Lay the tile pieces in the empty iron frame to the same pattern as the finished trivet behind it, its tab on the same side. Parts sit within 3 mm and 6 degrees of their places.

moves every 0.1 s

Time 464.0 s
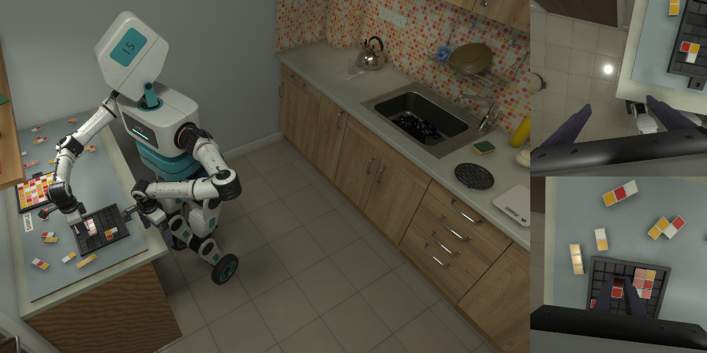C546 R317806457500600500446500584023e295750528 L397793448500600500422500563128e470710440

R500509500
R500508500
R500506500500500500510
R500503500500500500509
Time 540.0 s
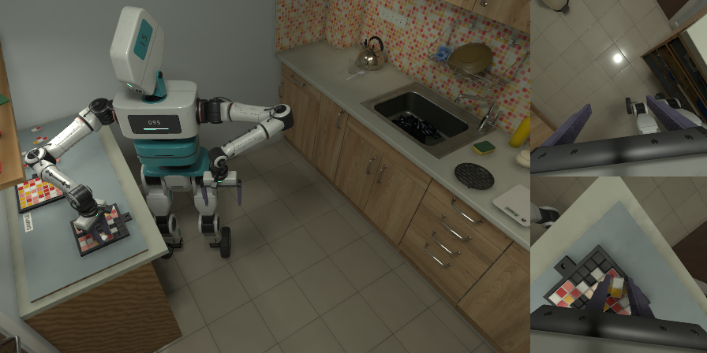C546 R337807454500600500470500405037e279743501 L456793490500600500400500498128e517710531

hold
hold
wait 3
R500496500
R500492500500499500500
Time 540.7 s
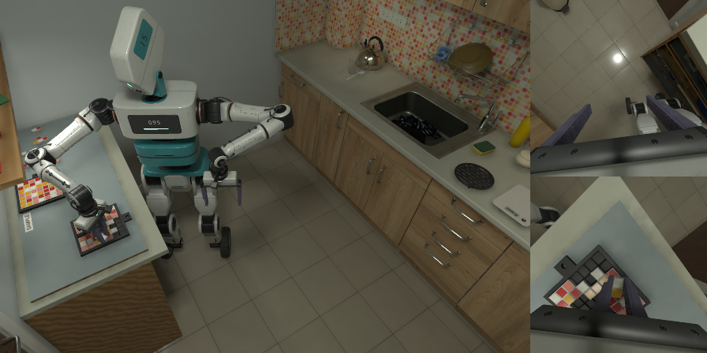C546 R337807454500600500470500405023e279742501 L456793490500600500400500498128e517710531

R503488502500496500500
R506487504500491500500
R511489508500481500500
R517493512500472500500
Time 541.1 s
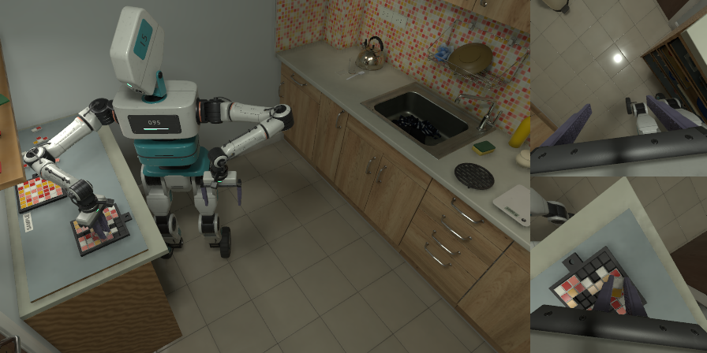C546 R340801456500600500486500401023e280741500 L456793490500600500400500498128e517710531

R521497516500464500500e506495494
R523500517500461500500
R521503515501465500500
R516505512501473500500
